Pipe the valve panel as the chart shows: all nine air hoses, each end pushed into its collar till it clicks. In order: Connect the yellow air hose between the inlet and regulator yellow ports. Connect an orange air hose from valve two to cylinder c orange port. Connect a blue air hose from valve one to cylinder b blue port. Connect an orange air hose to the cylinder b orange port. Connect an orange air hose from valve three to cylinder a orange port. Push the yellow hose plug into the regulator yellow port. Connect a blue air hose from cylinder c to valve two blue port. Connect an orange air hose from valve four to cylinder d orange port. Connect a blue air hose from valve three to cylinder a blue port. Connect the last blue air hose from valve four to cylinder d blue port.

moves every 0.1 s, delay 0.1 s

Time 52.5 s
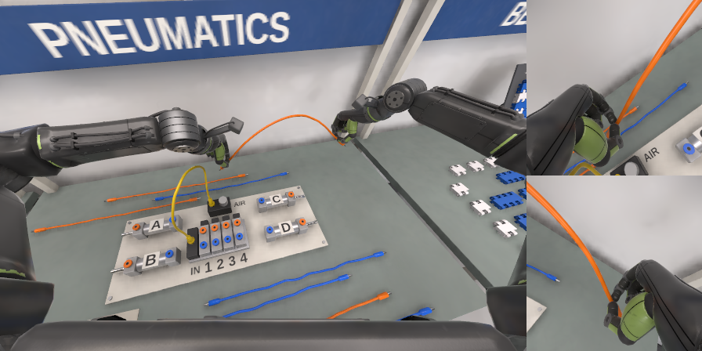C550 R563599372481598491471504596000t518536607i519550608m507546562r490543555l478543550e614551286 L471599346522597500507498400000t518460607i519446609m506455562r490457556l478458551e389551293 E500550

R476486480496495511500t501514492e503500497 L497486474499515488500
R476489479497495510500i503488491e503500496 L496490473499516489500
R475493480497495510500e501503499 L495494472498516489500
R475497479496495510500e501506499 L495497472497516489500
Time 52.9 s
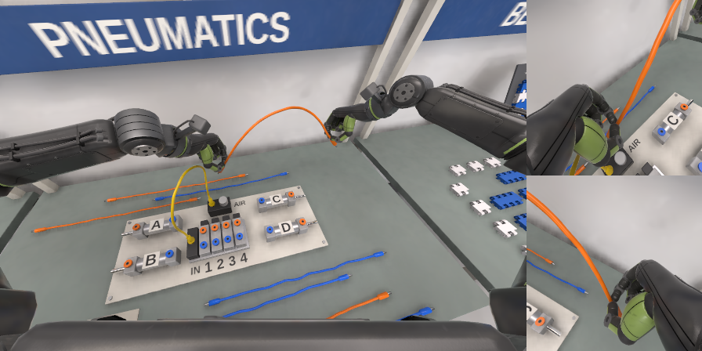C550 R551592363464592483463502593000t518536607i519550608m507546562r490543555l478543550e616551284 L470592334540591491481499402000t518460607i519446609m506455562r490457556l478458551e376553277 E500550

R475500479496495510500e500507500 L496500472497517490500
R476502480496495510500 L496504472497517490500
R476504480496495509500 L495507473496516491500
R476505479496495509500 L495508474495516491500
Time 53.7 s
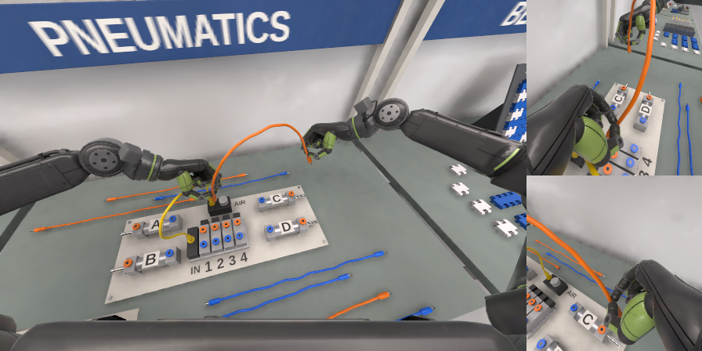C550 R529595346445576466449501586000t518536607i519550608m507546562r490543555l478543550e617560284 L467597311551575458438499422000t518460607i519446609m506455562r490457556l478458551e369560262 E500550

R485520487495496510500 L491518492493514492500
R490524490495497509500 L491521498493512493500e505511511
R495525494496498507500 L492522503495508495500e506510512
R498521497 L494520505498504497500e505508509
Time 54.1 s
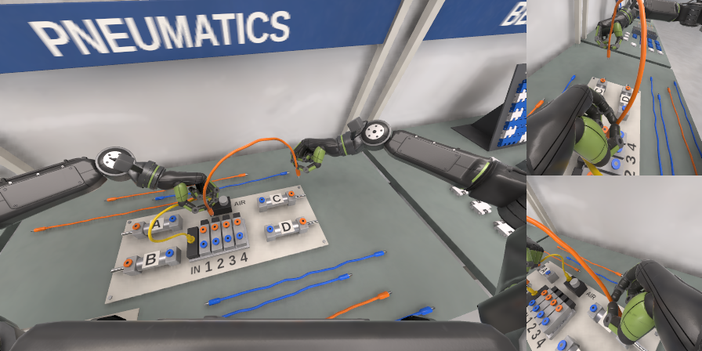C550 R524605341437565457444500583000t518536607i519550608m507546562r490543555l478543550e615569284 L463605308550564442424500435000t518460607i519446609m506455562r490457556l478458551e371565266 E500550

R499513498 L496512502499501499500
hold
hold
hold
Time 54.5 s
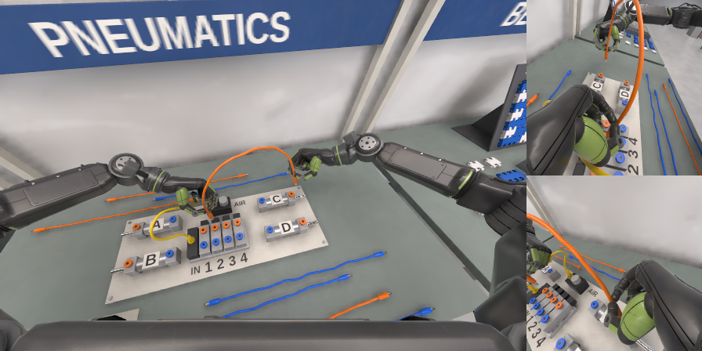C550 R523610341436564457444500583000t518536607i519550608m507546562r490543555l478543550e615571284 L461610309550563440423500437000t518460607i519446609m506455562r490457556l478458551e371566266 E500550

hold
R501499499
R500499499500500501500 L501500500
L502499500
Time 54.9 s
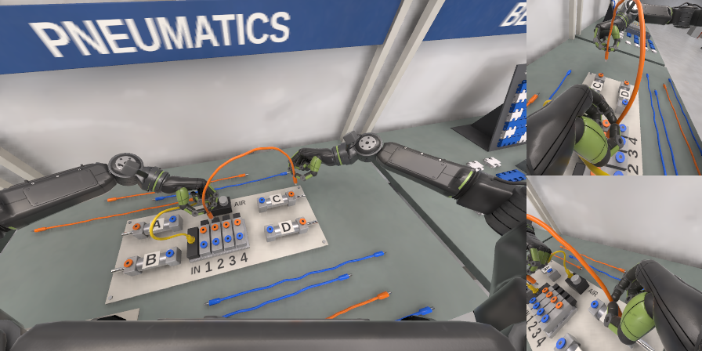C550 R523610341436564457444500583000t518536607i519550608m507546562r490543555l478543550e615571284 L461610309550563440423500436000t518460607i519446609m506455562r490457556l478458551e371566266 E500550

hold
hold
hold
R501507499501500503500 L499507499
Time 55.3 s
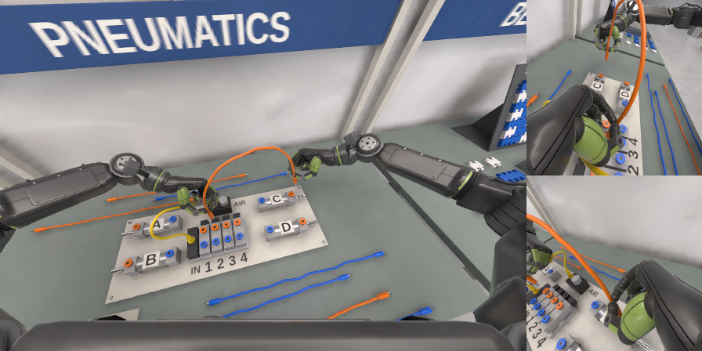C550 R523610341436563457444499583000t518536607i519550608m507546562r490543555l478543550e615571284 L462610309550563440423500436000t518460607i519446609m506455562r490457556l478458551e372566267 E500550

R501515500502500506500 L498515499500500502500
R500519500502500507500t501515492i503487491 L498519499
R500519501502500507500t501513492i503488491e496517497 L499518499500500502500
R500519500502500506500 L499518498499500502500
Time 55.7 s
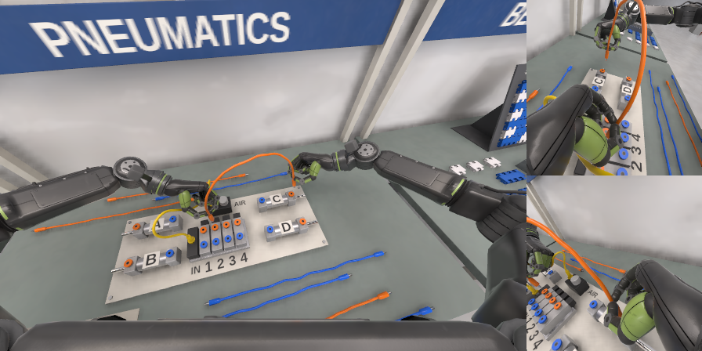C550 R523616341431559458444493582000t518536607i519550608m507546562r490543555l478543550e613579282 L461616309548564440423499436000t518460607i519446609m506455562r490457556l478458551e372568267 E500550

R500517500502500505500 L499517498
R500510499 L499511498500500501500
R500503499
hold
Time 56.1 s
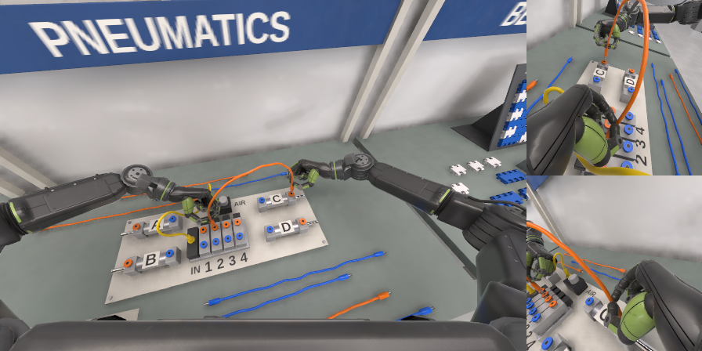C550 R523622342428556459444488582000t518536607i519550608m507546562r490543555l478543550e612583282 L461622309547565440423497437000t518460607i519446609m506455562r490457556l478458551e373570268 E500550

hold
hold
L500499500
R501500499
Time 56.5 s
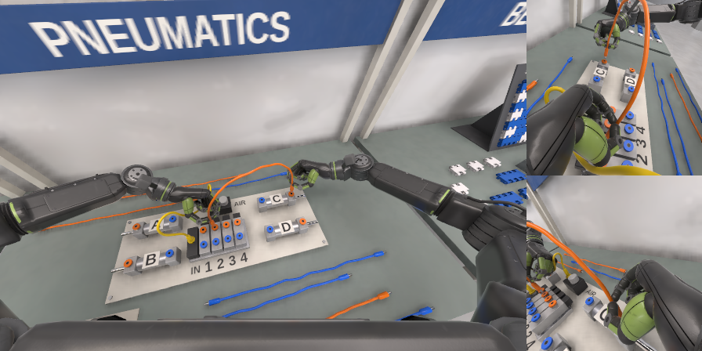C550 R523622342428556459444488582000t518536607i519550608m507546562r490543555l478543550e612583282 L460622309547565440423497437000t518460607i519446609m506455562r490457556l478458551e373570268 E500550

hold
hold
hold
hold
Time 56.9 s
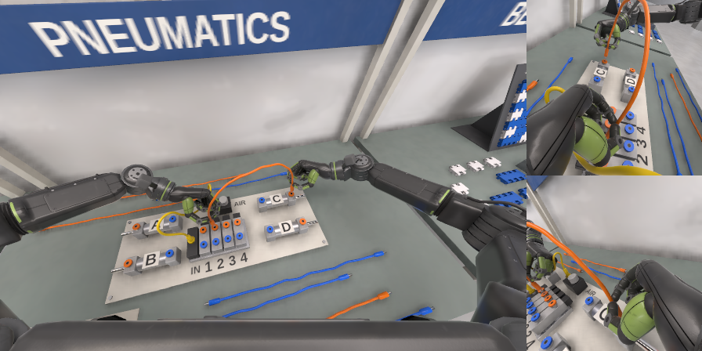C550 R523622342428556459444488582000t518536607i519550608m507546562r490543555l478543550e612583282 L460622309547565440423497437000t518460607i519446609m506455562r490457556l478458551e373570268 E500550

hold
hold
hold
hold
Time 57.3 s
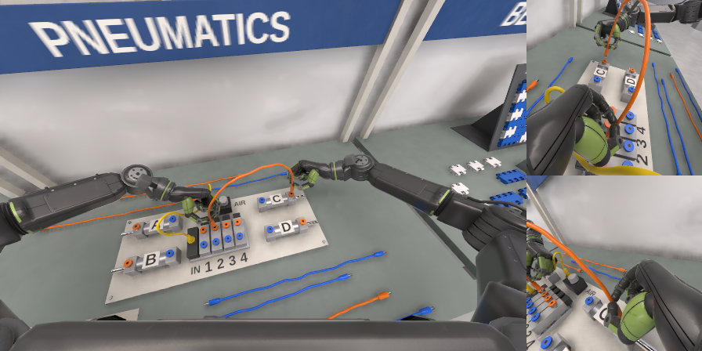C550 R523622342428556459444488582000t518536607i519550608m507546562r490543555l478543550e612583282 L460622309547565440423497437000t518460607i519446609m506455562r490457556l478458551e373570268 E500550

hold
hold
hold
R500501499 L501501499
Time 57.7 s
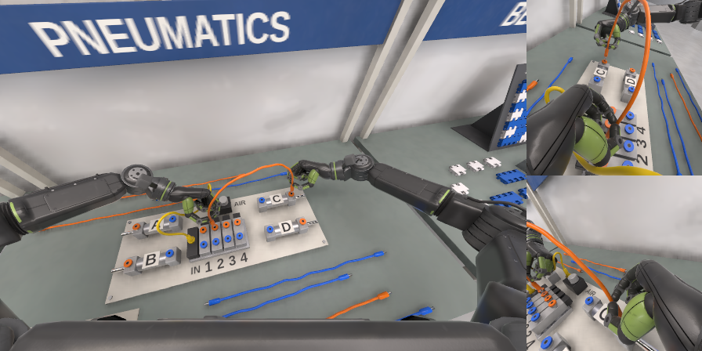C550 R523622342428556459444488582000t518536607i519550608m507546562r490543555l478543550e612583282 L460622309547565440423497437000t518460607i519446609m506455562r490457556l478458551e373570268 E500550

R500503499 L501503499
R500504499 L501505499
R500504499 L500505499
R500506499 L500507499
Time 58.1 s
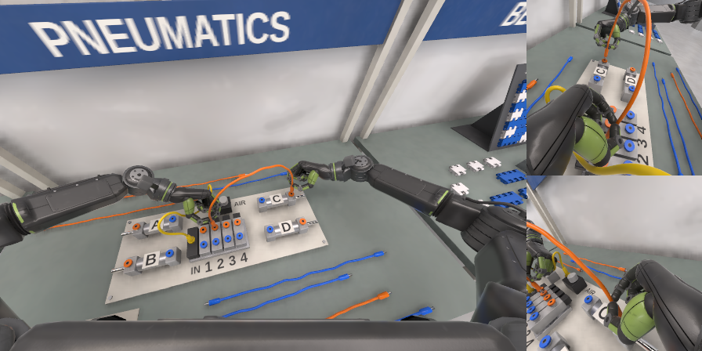C550 R523624342428556459444488582000t518536607i519550608m507546562r490543555l478543550e612584281 L461624309547565440423497437000t518460607i519446609m506455562r490457556l478458551e373571268 E500550

R500506499 L500509499
R500504499 L500506499
Rt501515492i503487491
Rt501517490i503485489r500500501 L500502499
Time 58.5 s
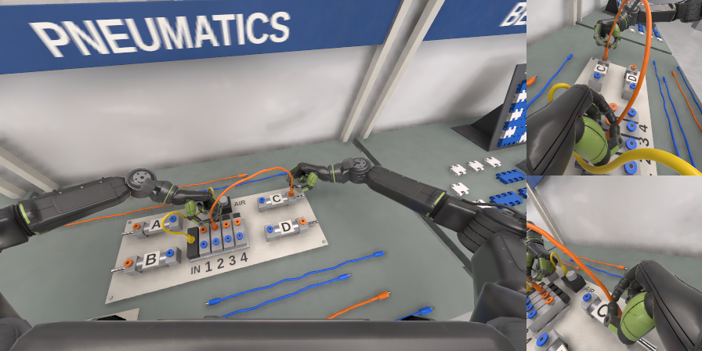C550 R523626342428556459444488582000t518536607i519550608m507546562r490543555l478543550e611585282 L461626309547565440423497437000t518460607i519446609m506455562r490457556l478458551e374572269 E500550

Rt502519488i504483487
R500501499501500499500t502522485i505480484
R502503499504500495500t503524484i505479482 L499504501504500504500
R504506500507501490500t503525483i506478481 L498506501509500508500
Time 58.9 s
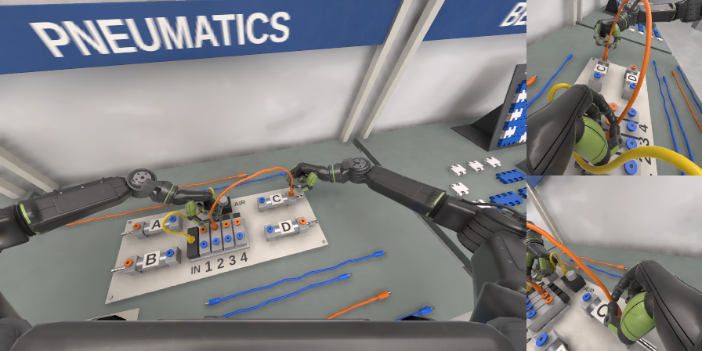C550 R523626342428556459444488582000t518536607i519550608m507546562r490543556l478542550e611585282 L461626309547565440423497437000t518460607i519446609m506455562r490457556l478458551e374572269 E500550

R503507500508502487500t503525482 L499507500512501510500t503476482
R502508499508502487500 L499509499511501509500
R501510499505501492500 L499511499507500506500
R501512499 L499510500
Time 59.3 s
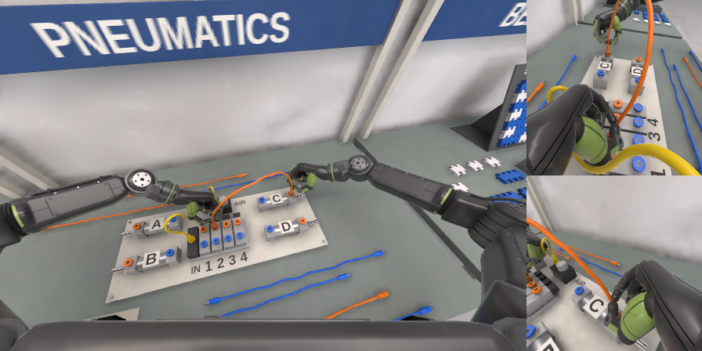C550 R524628343438572468444488582000t518536607i519550608m507546562r490543556l478542550e613579283 L460629311537579451423497437000t518460606i519446608m506455562r490457556l478458551e373569269 E500550

R501510500 L499509499
hold
R501509500500500499500t503525483
hold
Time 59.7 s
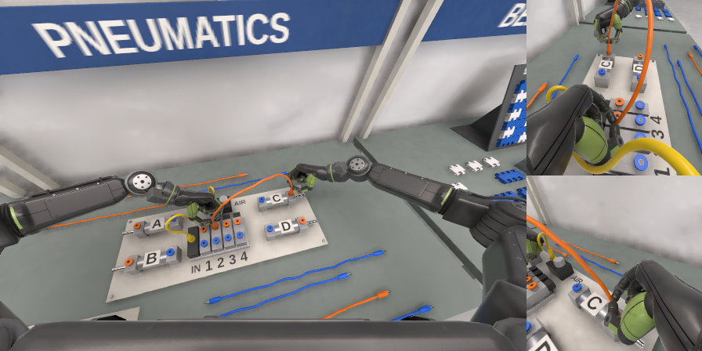C550 R524629343439573469444488582000t518536606i519550608m507546562r490543556l478542550e613580284 L460629311537580453423498436000t518460606i519446608m506455562r490457556l478458551e373569269 E500550

R500508500 L500507499
R500501499 L500500498
R499495498 L501493498e498493499
R499494499 L501494498
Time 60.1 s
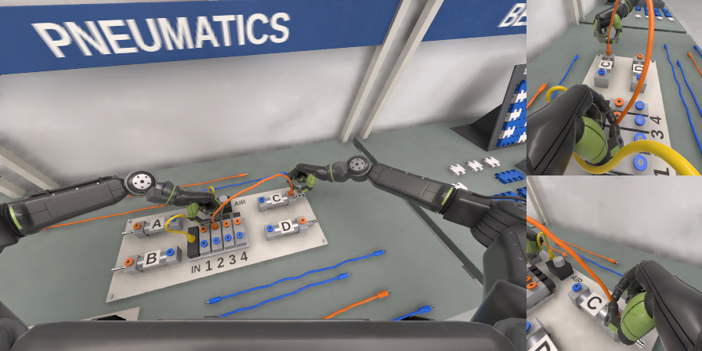C550 R524628343439573469444488582000t518536607i519550608m507546562r490543556l478542550e613579283 L460628311537580452423497436000t518460606i519446608m506455562r490457556l478458551e372569269 E500550

R499495499t503524483i505479482
R500496498t502520487i504482486r500501499 Lt503479485i505520485
Rt503523484i505480483 Lt502483489i504517489m500499499r500499498l500499499
Rt503525482i506478480 Lt501488492i503513492
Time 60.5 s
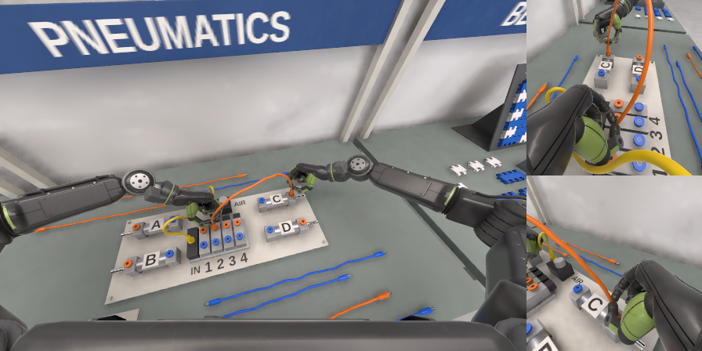C550 R524627342439573469444488582000t518536607i519550608m507546562r490543556l478542550e614578282 L460627309536580452423497436000t518460607i519446609m506455562r490457556l478458551e372567267 E500550

Rt503526481 Lr500499499l500500499
Lt501487492m500501500l500501500
Lm500501501r500500501
Ll501500501
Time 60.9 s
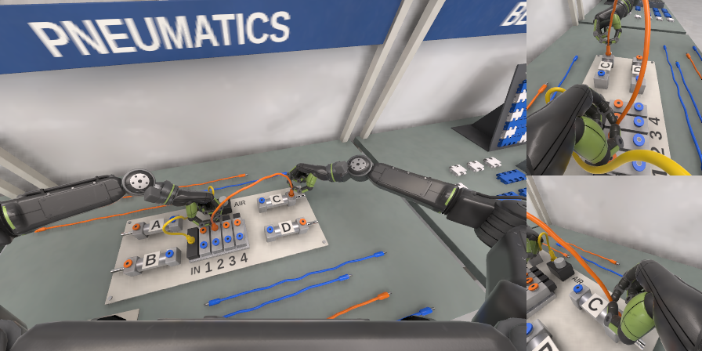C550 R524627341439573469444488582000t518536607i519550608m507546562r490544555l478542550e614578281 L460627309536580452423497436000t518461607i519446609m506455562r490456555l478458550e372567267 E500550

Ri506477479 Lt501486491i503514490l501500501
Lt502484489i504516488
Rt503525482i505478480r500499500l500499501 L500498499t502483489i504517488
R501496500t502516499i502487498m500499503r500498502 L500497499t501493503i501507502m500501503r500501502l500501501
R502495500t501483517i496522518m500499504r500496504l501499504 L499496500t499524518i496476517m500501507r500502505l501502505
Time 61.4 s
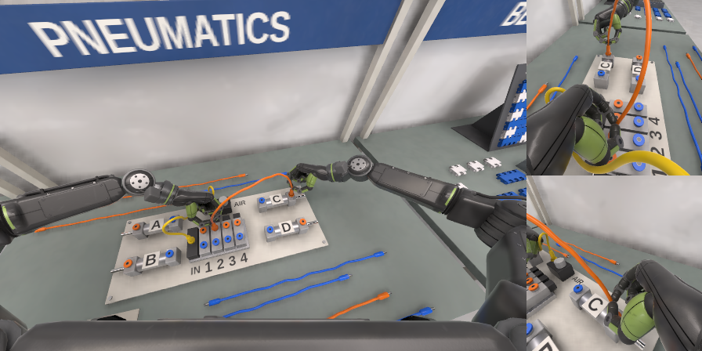C550 R524627341439573469444488582000t518536608i519550609m507546562r490543556l478542551e614578281 L460627309536580452423497436000t518461608i519446609m506455562r490457556l478458551e372567267 E500550

R505491502t499460516i495549515m500498510r500499506l501498507 L496492503t496548515i495452514m500500507r500504507l500501506
R508488504t498453509i495558507m500499505r500499508l501498505e502492502 L494488506t498553508i497450507m500501508r500502507l501502507
R513482508t497463499i500537497m500500506e503489502 L490481512t498542495i500472498m500500506r500501505l500501506
R517477511t498483497i501512498m500500504r500500504l500500502 L487476516t500526491i501490498r500499503l501501505
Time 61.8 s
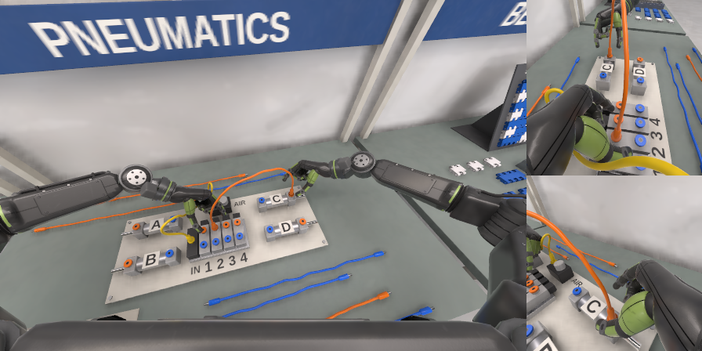C550 R526622344439573469444488582060t516497625i514601625m507543570r490540563l479540557e615575282 L458623312536580452423497436064t515507624i514399625m507456572r490460564l479461558e372566267 E500550

R520472513t499495499r500500502l500500502 L485472518t500508497r500500502
R521471513 L484471519t500495502
R519473512 L486473517t500490505i500499500
R515478509l501500501 L489478513
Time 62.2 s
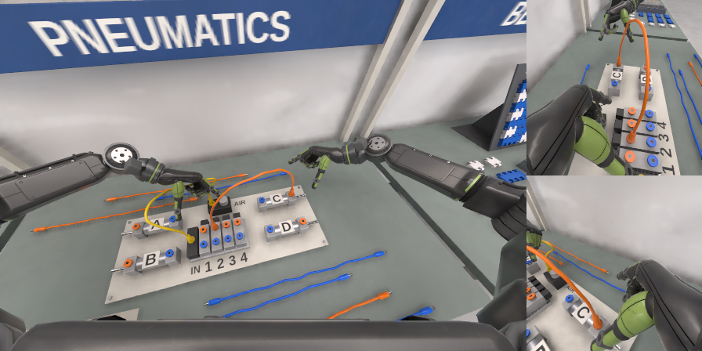C550 R535611349439573469444488582072t515487623i515604624m507543574r490540566l478539559e617570282 L452611320537580452423497436078t515519620i515396624m506456574r490460566l479461561e372563268 E500550

R509486505 L494487507t500496502
hold
L500499499l500500499
hold
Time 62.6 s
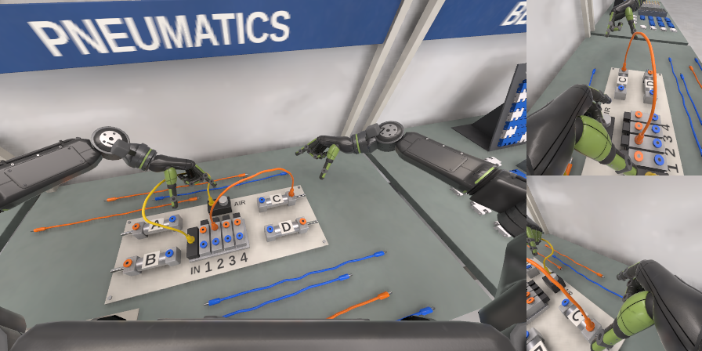C550 R538606351439573469444488582071t515488623i515604624m507543574r490540566l479539559e617569282 L450607323537580452423497436073t515513623i515394624m506456574r490460566l479461561e372562268 E500550

hold
Ll500500499
hold
Ll500500499
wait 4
Li501500500m500501502
Li503500500m499499517r500501509l501501503
Li504500500m498479540r499493535l501501520
Li505500500m498455545r495461553l498482544
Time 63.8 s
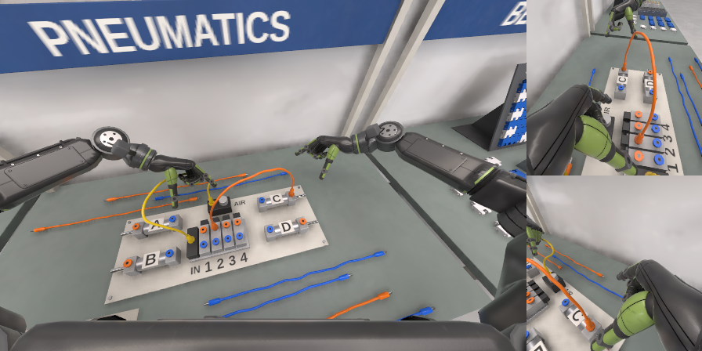C550 R538607351439573469444488582071t515488623i515604624m507543574r490540566l479539559e617569282 L450607323537580452423497436072t515512623i517395624m506457585r490461572l479462561e372562268 E500550

Lm499446532r498438544l493447543
Lm500457512r499442520l490437522
Lm500477501r501471502l495450497
Lm500490499r500487498l499469485
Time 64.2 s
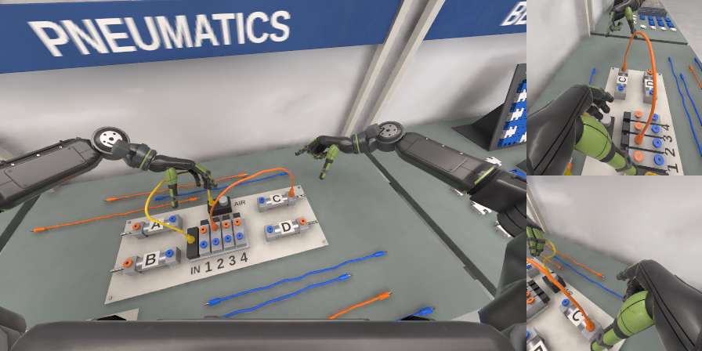C550 R538607351439573469444488582071t515488623i515604624m507543574r490540566l479539559e617569282 L450607323537580452423497436096t515512623i521395624m504400626r487401623l472408608e372562268 E500550

Lm500496500l501481487
Ll501490492
R500498499 L500498499l500497497
R501492500 L500490498l499505505
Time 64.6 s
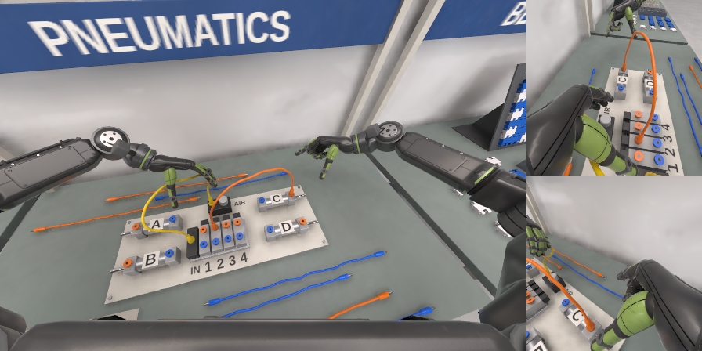C550 R538607351439573469444488582071t515488623i515604624m507543574r490540566l479539559e617569282 L450607323537580452423497436096t515512623i521395624m504393625r487393622l472385594e372562268 E500550

R502485501 L500479499l499508507
R503478502501500499500 L500467499501500501500e499487500
R504473503501500498500 L499460500501499501500
R505467505501501497500 L499453502502498502500l501504503
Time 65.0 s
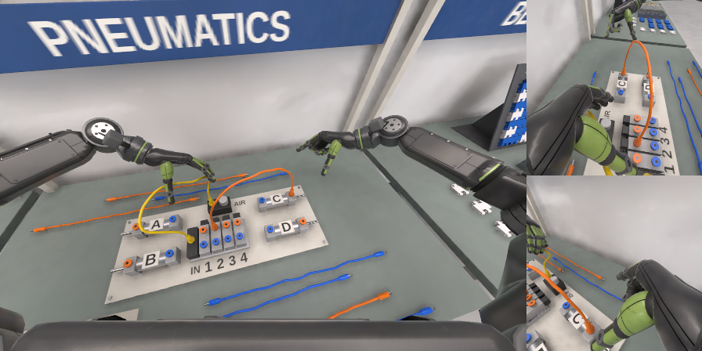C550 R539600352440574469444488582071t515488623i515604624m507543574r490540566l479539559e617566282 L450597322536580453423497436096t515512623i521395624m504393626r487393622l471392600e371558268 E500550

R505463507502501496500e499481505 L498449503503497503500
R505458509503501494500e497476507 L497447505505495505500
R505455512504502491500 L496449508506493506500
R504454515505503488500 L495451511507491508500
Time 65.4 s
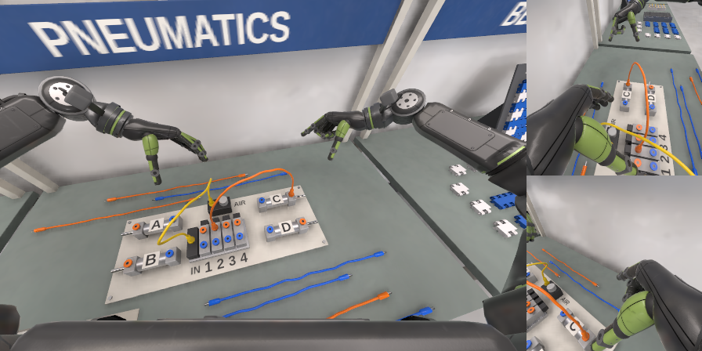C550 R541584356445579473444490582071t515488623i515604624m507543574r490540566l479539559e616557285 L448576325534585460428496431096t515512623i521395624m504393626r487393622l472396602e372551269 E500550

R503455516506503487500 L494456513508490510500
R503457516506503486500 L493463514508489511500
R502462516506503485500 L492471514508488512500
R501466516507503485500e481469513 L493478513507489512500e507482508
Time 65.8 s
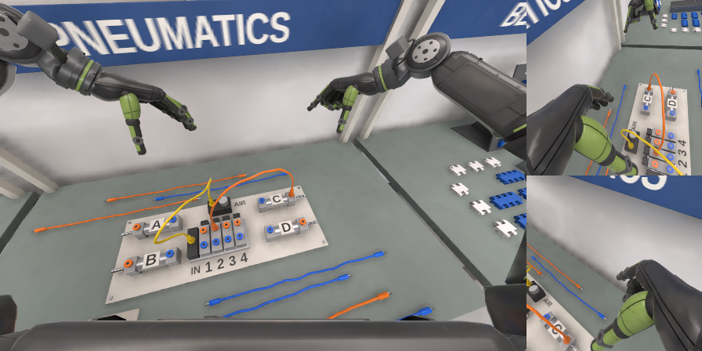C550 R543567364460590482447494584071t515488623i515604624m507543574r490540566l479539559e610545291 L445559331526593474440495420096t515512623i521395624m504393626r487393622l472396602e374544272 E500550

R501469515507503485500 L493483513507489512500e508482508
R501474513506503487500 L494487512506490511500
R500479511505502489500 L494490511505491510500
R500484509504501491500 L496494509504493508500
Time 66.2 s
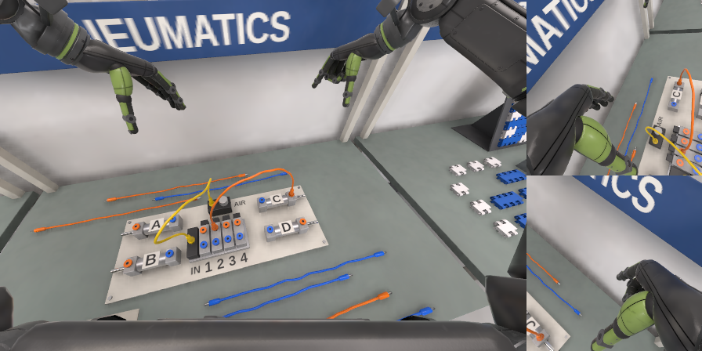C550 R544556370477597490449496586071t515488623i515604624m507543574r490540566l479539559e605535294 L442553337515598485453494412096t515512623i521395624m504393626r487393622l472396602e376539274 E500550

R500488506503501493500 L497496506503495506500
R500493502501501496500 L499497502502498504500
hold
hold
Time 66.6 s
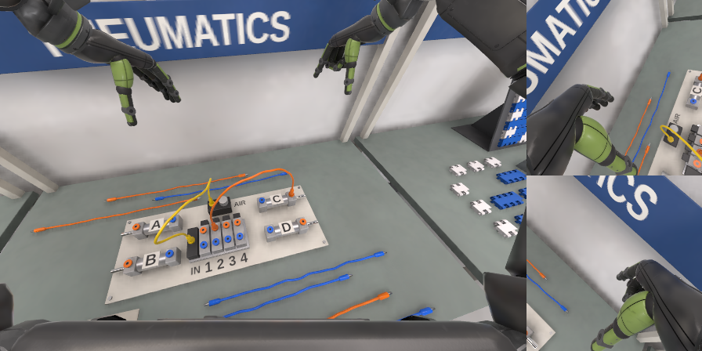C550 R545551373487599494450499587071t515488623i515604624m507543574r490540566l479539559e600531296 L440551340507599490461494408096t515512623i521395624m504393626r487393622l472396602e378536276 E500550

hold
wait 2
R501500499
hold
R501500499
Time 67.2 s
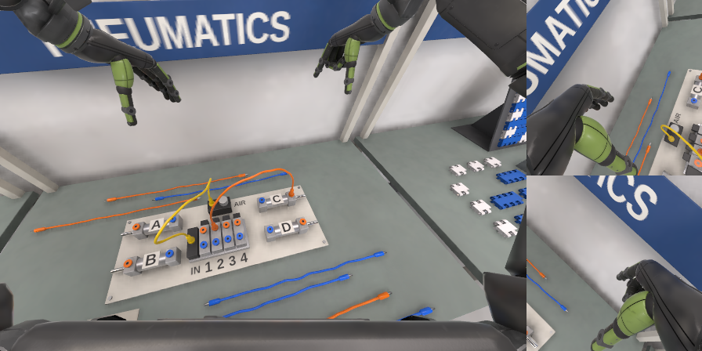C550 R545551373487599494450499587071t515488623i515604624m507543574r490540566l479539559e600531296 L440551340507599490460494408096t515512623i521395624m504393626r487393622l472396602e378536276 E500550

hold
hold
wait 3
B498506499
B493517497
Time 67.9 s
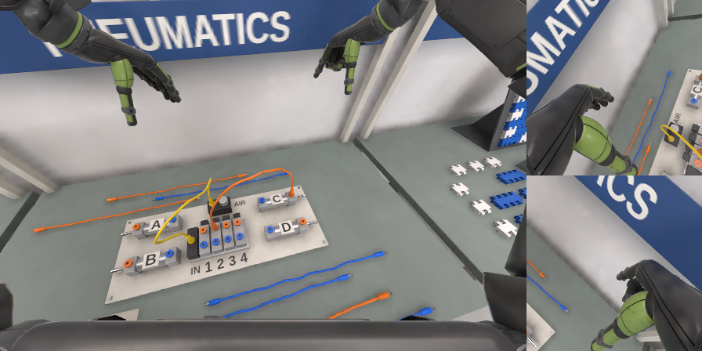C550 R545551373487599494450499587071t515488623i515604624m507543574r490540566l479539559e599531296 L440551340506599490460493408096t515512623i521395624m504393626r487393622l472396602e377536275 E500550

B488530494
B483542493
B480549492
B479552492
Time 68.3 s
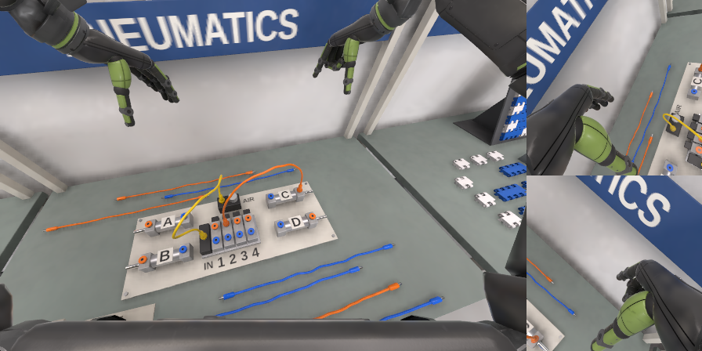C550 R543551373487599494450499587071t515488623i515604624m507543574r490540566l479539559e599531295 L439551340506599490460494408096t515512623i521395624m504393626r487393622l472396602e376536274 E500550

B481549492
R505502501500500500500 L505500502 B484541492
B488530494
R508501502 B493517497
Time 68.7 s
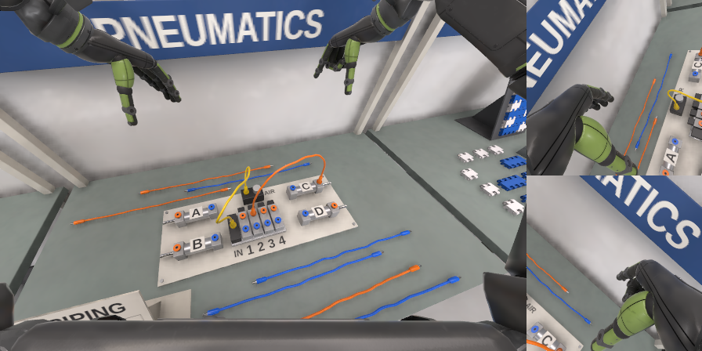C550 R546551374488599494450499587071t515488623i515604624m507543574r490540566l479539559e602531297 L441551341507599490460494408096t515512623i521395624m504393626r487393622l472396602e381536277 E500550

hold
hold
hold
hold
